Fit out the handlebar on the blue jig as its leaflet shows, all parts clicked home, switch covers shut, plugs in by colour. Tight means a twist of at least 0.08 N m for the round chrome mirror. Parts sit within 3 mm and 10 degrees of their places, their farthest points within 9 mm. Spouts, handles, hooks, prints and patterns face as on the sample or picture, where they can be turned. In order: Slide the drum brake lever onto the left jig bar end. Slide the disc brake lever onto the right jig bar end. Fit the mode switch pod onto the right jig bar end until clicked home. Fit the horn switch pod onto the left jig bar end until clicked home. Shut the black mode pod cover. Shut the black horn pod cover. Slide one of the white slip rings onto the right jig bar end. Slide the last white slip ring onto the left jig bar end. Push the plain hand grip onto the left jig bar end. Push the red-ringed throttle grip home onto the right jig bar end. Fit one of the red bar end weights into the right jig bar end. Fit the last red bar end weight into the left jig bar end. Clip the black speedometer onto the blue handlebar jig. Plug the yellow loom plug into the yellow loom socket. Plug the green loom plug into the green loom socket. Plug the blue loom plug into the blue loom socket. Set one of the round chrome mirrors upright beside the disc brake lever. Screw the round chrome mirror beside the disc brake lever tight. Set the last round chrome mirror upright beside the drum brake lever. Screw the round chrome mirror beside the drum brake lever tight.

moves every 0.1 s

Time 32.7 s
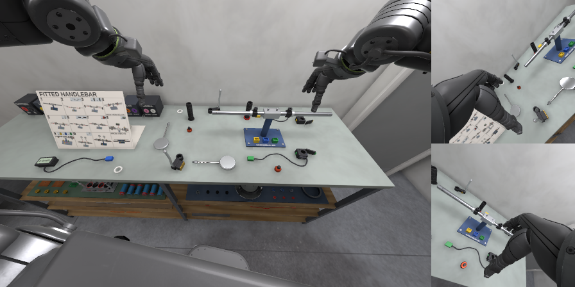C549 R569562340500600500520500598081t513490603i518589604m503590605r489590602l476588586e612520258 L458555339500600500480500402081t513510603i518411604m503410605r489410602l476412586e392510271 E511550

R500499499 L500499499
hold
Li501500500r500509501l500502501
Lm501500500r500536496l502520506
R500500498 L500500498i502500500m502500500r502554473l505545497
Lr502544457l506551473
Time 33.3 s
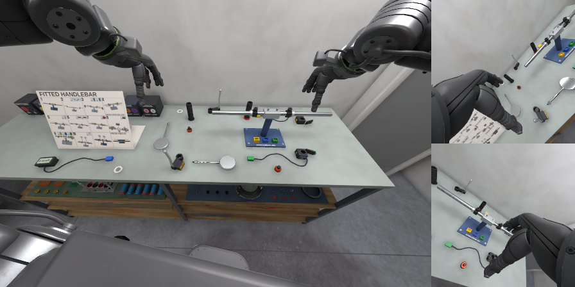C549 R569562341500600500520500598081t513490603i518589604m503590605r489590602l476588586e612520258 L458555339500600500480500402081t513510603i519411604m504410605r489447596l478435591e392510271 E511550

Lr502520462l503532461
Ll502510471
Ll500500486
Lr500499496
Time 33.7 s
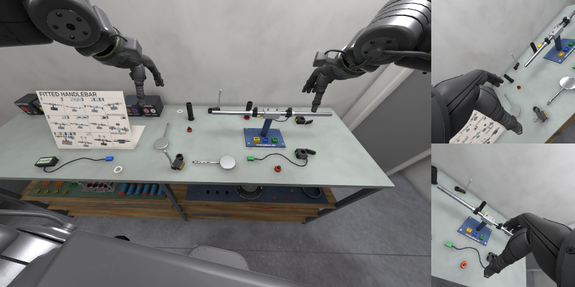C549 R569562340500600500520500598081t513490603i518589604m503590605r489590602l476588586e612520258 L458555339500600500480500402081t513511603i520411604m505410605r491467559l482468553e392510271 E511550

R504502496504499500500 Lr500500498l500500498
R511506491509497499500 Ll500500499
R519511485515495499500 Lr500500499
R524515480519493499500
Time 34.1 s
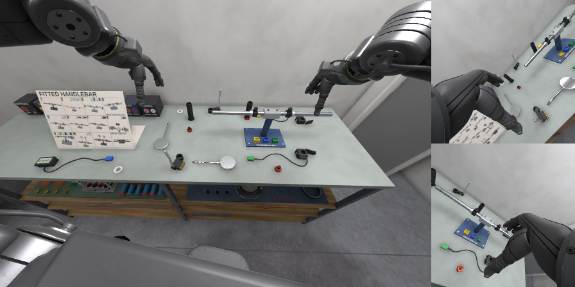C549 R572564339501600508517492598081t513490603i518589604m503590605r489590602l476588586e616524253 L458555339500600500480500402081t513511603i520411604m505410605r492467556l482468551e393510270 E511550

R526518478521492499500
R527519477522492499500
R526519478523491499500
R526519478523492499500
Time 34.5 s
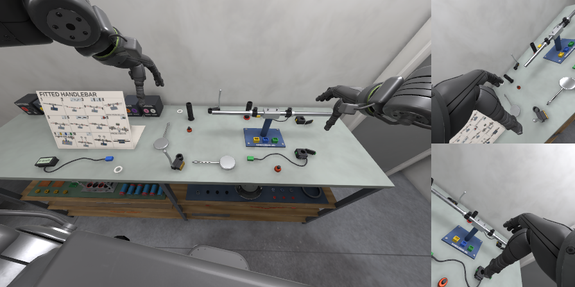C549 R581569333500594533508467594081t513490603i518589604m503590605r489590602l476588586e626538237 L458555339500600500480500402081t513511603i520411604m505410605r491467556l482468550e392510271 E511550

R526519478522492499500
R526518478522492499500
R524517480520493499500
R520514483517494499500
